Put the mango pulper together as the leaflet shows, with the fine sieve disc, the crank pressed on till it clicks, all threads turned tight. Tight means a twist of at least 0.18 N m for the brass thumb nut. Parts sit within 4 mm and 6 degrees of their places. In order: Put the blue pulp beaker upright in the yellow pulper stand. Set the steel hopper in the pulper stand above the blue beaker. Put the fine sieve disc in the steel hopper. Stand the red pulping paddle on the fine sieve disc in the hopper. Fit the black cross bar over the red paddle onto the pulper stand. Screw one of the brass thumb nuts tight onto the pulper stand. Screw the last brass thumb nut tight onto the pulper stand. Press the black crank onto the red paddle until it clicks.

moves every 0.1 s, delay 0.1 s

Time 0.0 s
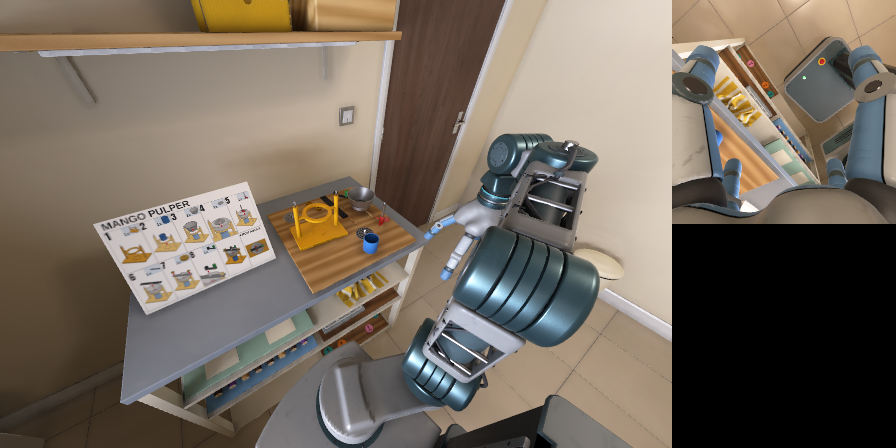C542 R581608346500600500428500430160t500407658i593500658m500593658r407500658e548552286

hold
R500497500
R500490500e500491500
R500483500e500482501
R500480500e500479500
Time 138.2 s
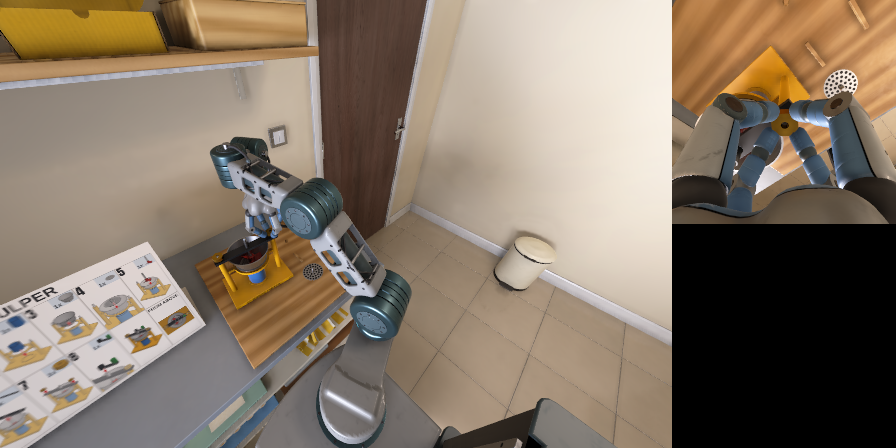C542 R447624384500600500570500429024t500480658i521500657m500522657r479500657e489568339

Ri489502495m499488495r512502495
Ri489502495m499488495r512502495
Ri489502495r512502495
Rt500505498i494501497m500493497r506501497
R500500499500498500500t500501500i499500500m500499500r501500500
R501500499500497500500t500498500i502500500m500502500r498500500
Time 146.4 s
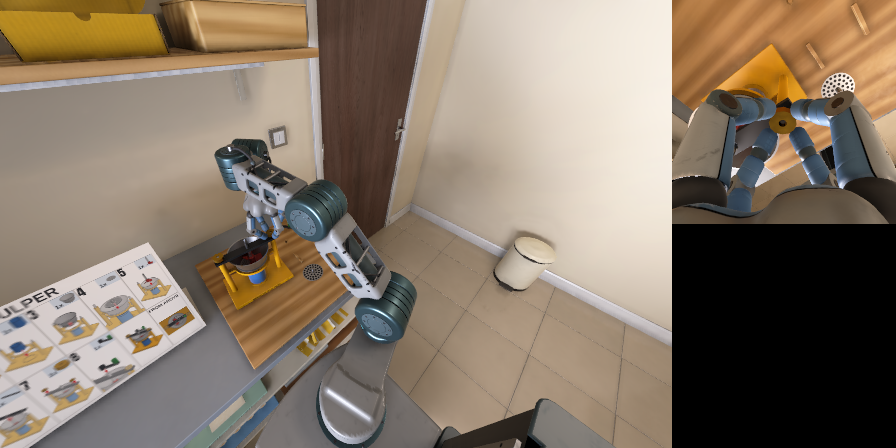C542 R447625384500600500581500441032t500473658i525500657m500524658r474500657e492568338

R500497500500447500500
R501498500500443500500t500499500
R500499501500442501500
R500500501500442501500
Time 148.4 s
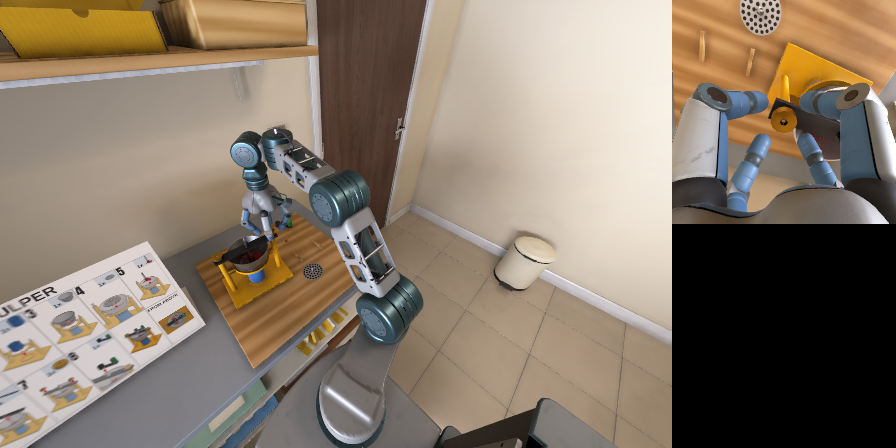C542 R447622384500600500408500462052t500464658i536500657m500536658r464500657e502566346

R500500500500442499500t500505500i495500500m500495500r505500500
R500501500499442500500
R500502500499444500500t500505500i495500500m500495500r505500500e497501504
R500504500500454500500t500501500i498500500r501500500e502502500
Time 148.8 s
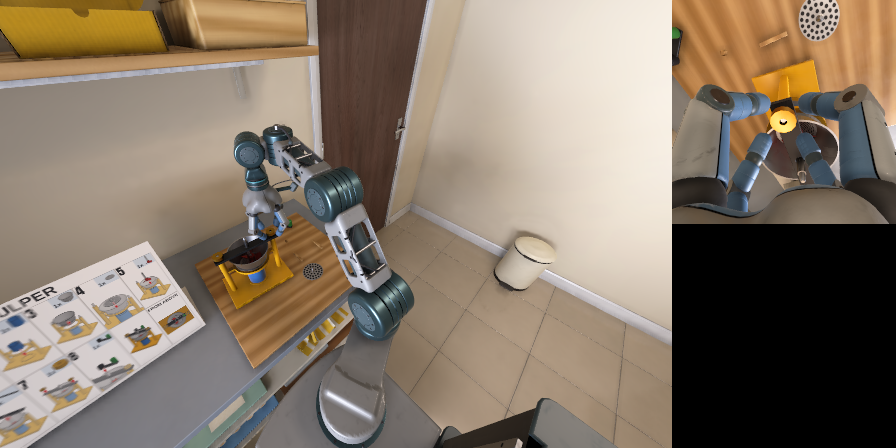C542 R447622384500600500470500405045t500468658i533500657m500532658r468500657e499566350

R501504499500467500500t500504499i494500498m500493498r506500498e502503500
R500502500500482500500t500502500i498500500m500498500r502500500e501503500
Rt500503499i496500499m500496499r504500499
Rt500499501i502500501m500501501r498500501
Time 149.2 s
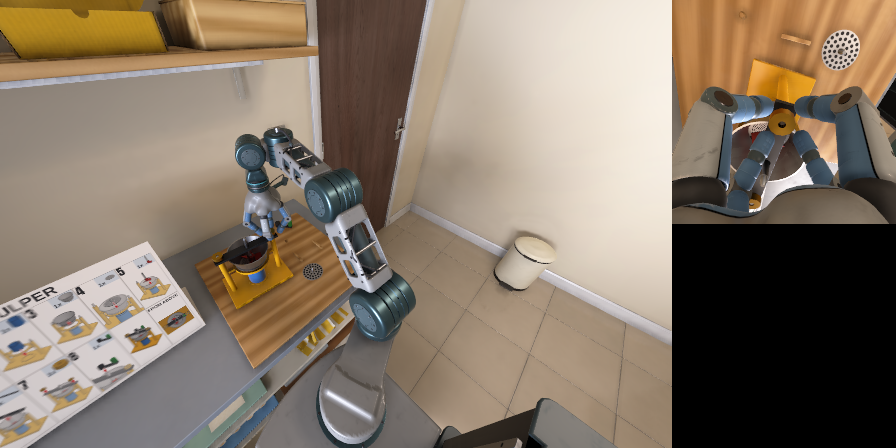C542 R447624384500600500521500402036t500472657i528500657m500527657r472500657e499568350

Rt500499501i501500501r499500501
Rt500504501i497500501m500496501r503500501
Rt500506500m500495500
R500500500500502500500t500507499i495500500m500494500r505500500
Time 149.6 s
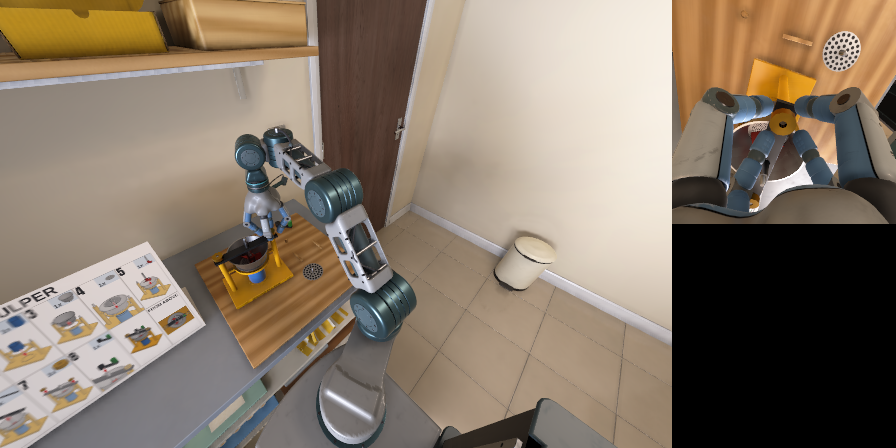C542 R447624384500600500522500402036t500472658i528500658m500527658r472500658e499568350

R500500500500512500500t500506500i494500500m500494500r505500500
R500500500500525500500t500501500i494500500m500495500r505500500
R500500499500541500500i494500500m500499500r505500500
R500500500500553500500t500503499i498500499m500497499r502500499
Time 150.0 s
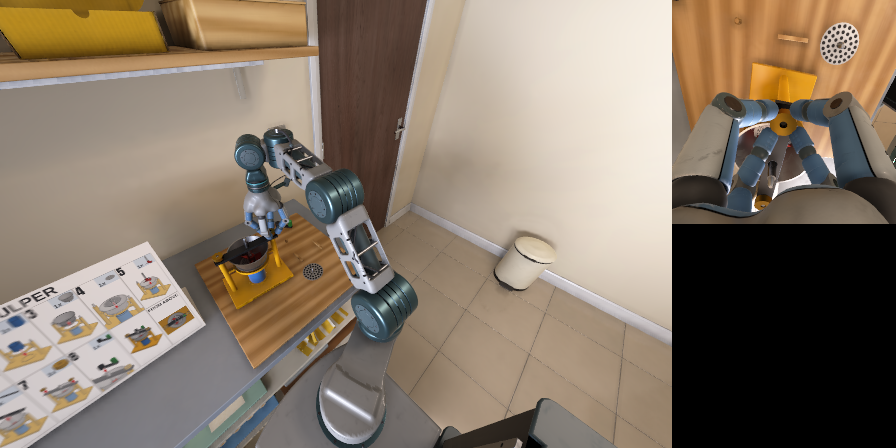C542 R447624384500600500495500400025t500477658i521500658m500522659r477500658e500568349

R500500500500558500500t500507498i494500497m500492497r506500497
R500500500500558500500t500510496i490500494m500487494r511500494
R500500501500558500500t500510496i487500494m500485493r514500494
R500500501500559500500i488500494r513500494
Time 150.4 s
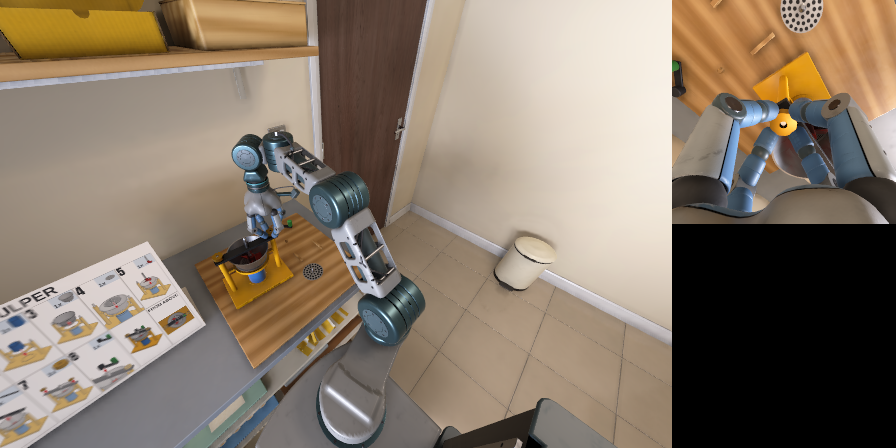C542 R447624384500600500429500430023t500479658i520500658m500521658r478500658e502568346

R500500501500559500500t500509496
R500500501500559500500
R500500501500559499500
R501500501500559499500
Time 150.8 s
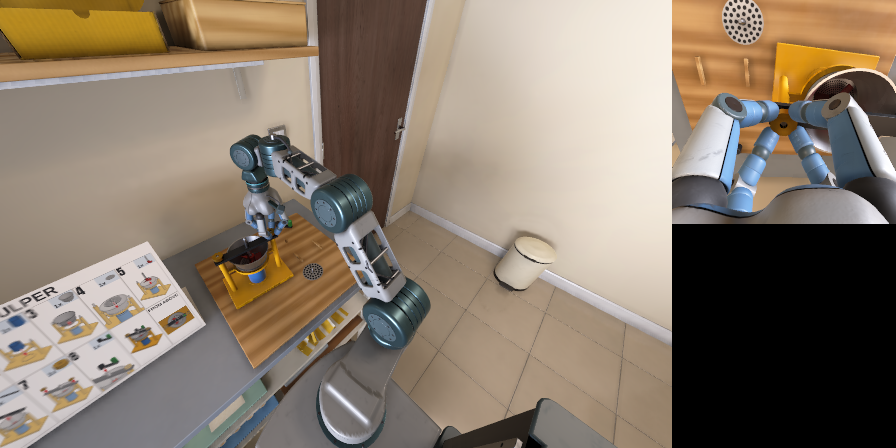C542 R447624384500600500401500510022t500479658i520500657m500521658r479500657e503567342

R501499501500558500500
R501499501501558500500
R501500501501559500500
R502500501500559500500
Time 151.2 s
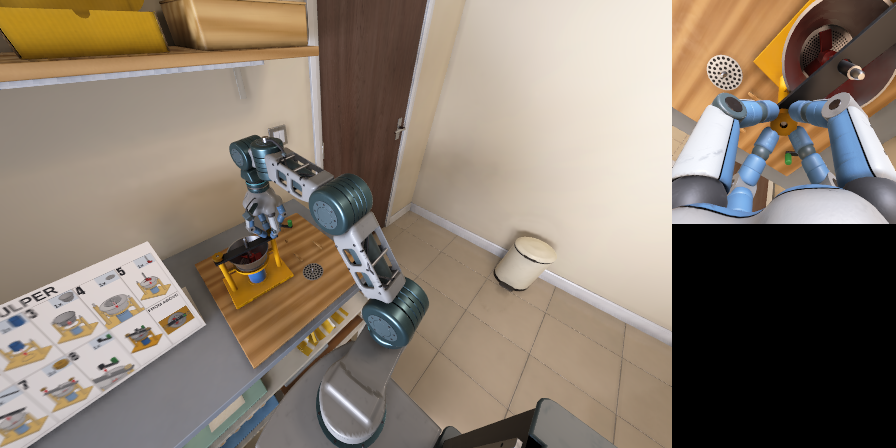C542 R447624384500600500444500583022t500479658i520500657m500521658r479500657e503565339

R502500501500559500500
R502500501500559500500
R502500500500559500500
R502500500500559500500
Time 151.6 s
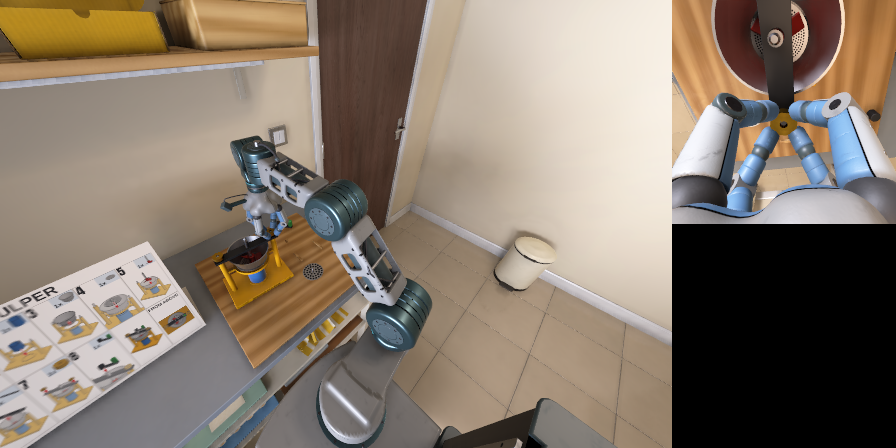C542 R447624385500600500529500596023t500479658i521500657m500521658r479500657e500568338

R502500500500559500500
R502500500500559500500
R502500499500558499500
R501500499500558499500
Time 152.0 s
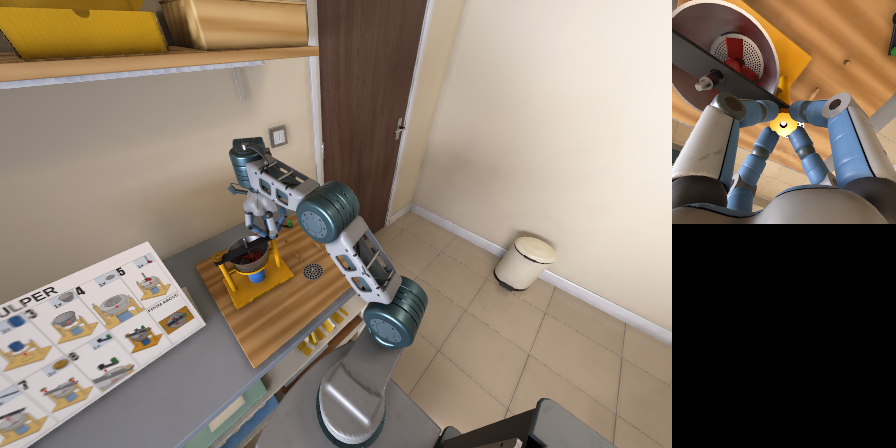C542 R447624384499600500592501539023t500479658i521500657m500520658r479500657e496569338

R501500499500559499500
R501500499500557499500
R501500499500547499500e492498502
R501500499500533499500
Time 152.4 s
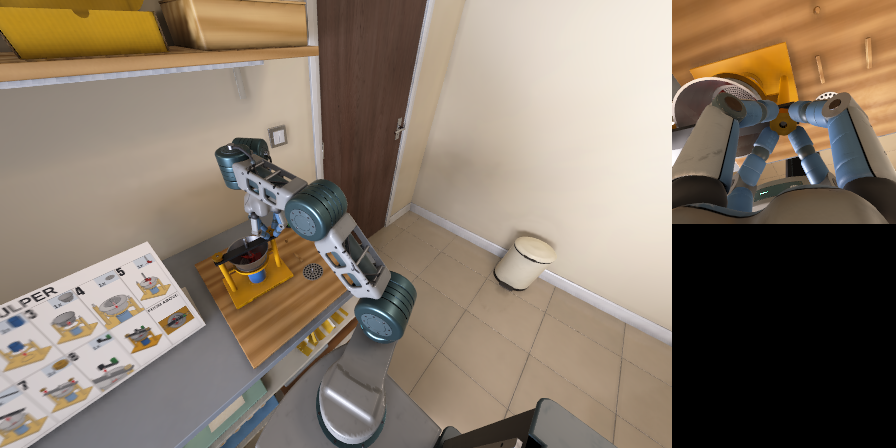C542 R447625384499600500589500455022t500479658i520500657m500520658r479500657e490569339

R501500499500518500500e500500500
hold
hold
hold
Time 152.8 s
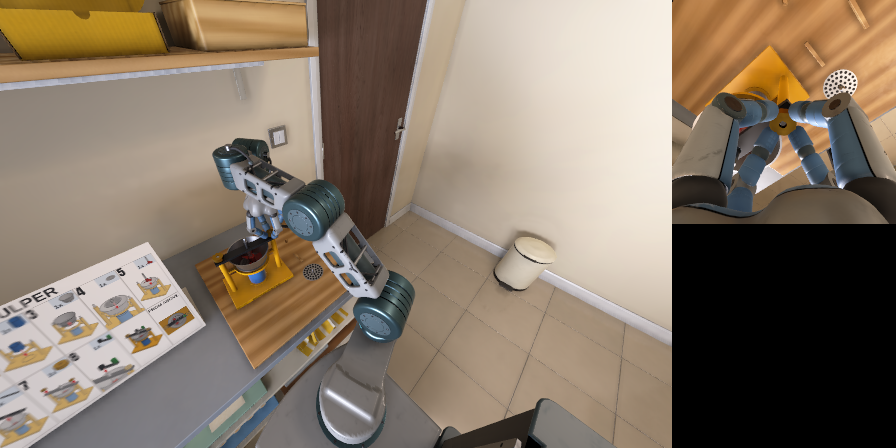C542 R447625384499600500570500429022t500479658i520500657m500520658r478500657e490569339

R500500500500500500500
hold
hold
hold
R500500499500498500500t500506497i493500497m500492496r507500497
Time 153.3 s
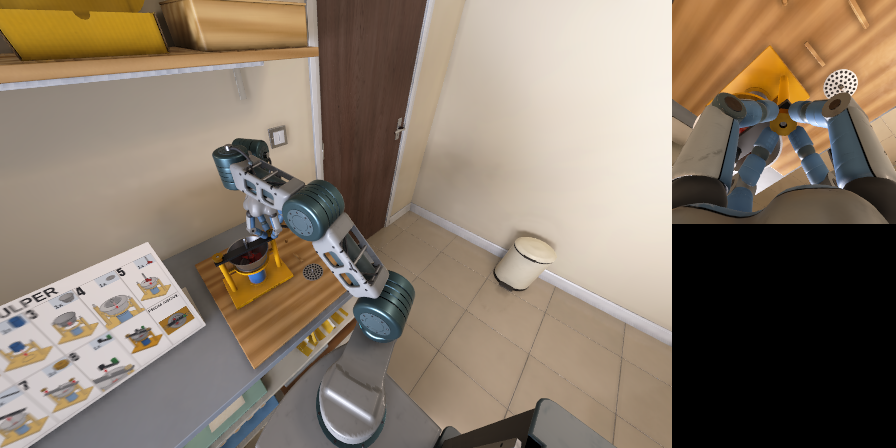C542 R447625384499600500570500428022t500479658i520500657m500520658r478500657e490569339

R501499499500498499500t500501500i499500500m500499500r501500500
R501499499500497499500t500498500i502500500m500502500r498500500
R500500499500495500500t500496500i504500500m500504500r497500500
R500498499500485500500t500493499i508500499m500509499r492500499
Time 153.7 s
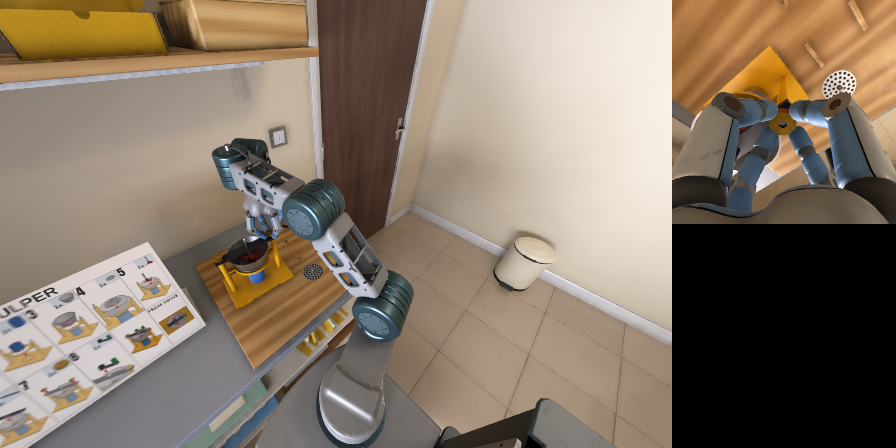C542 R447625384500600500572500430025t500477658i522500658m500522658r477500658e490568339

R500496500500474500500t500486499i513500500m500514500r486500500
R500496500500460500500t500489500m500511500r490500500
R500497500500448500500t500494500
R500498500500442500500
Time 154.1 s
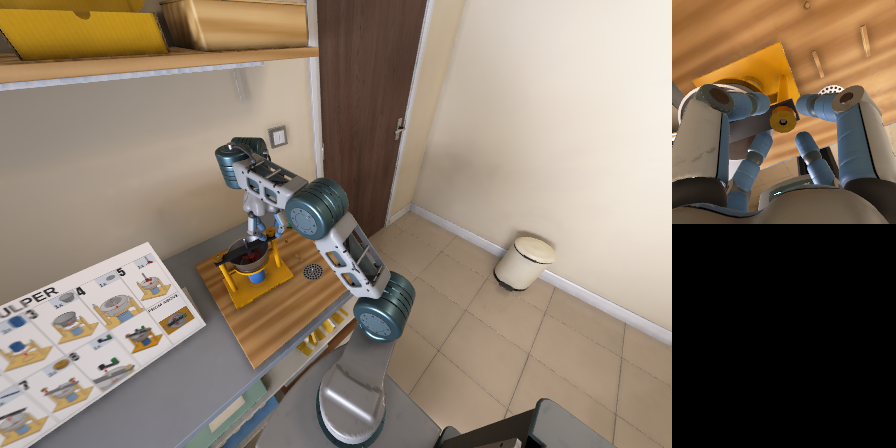C542 R447624384501600500596500471051t500464658i534500658m500534658r465500658e493567338

R500499501500442501500t500501500
R500500501499442501500
R501499500500442500500
R500499500500442500500
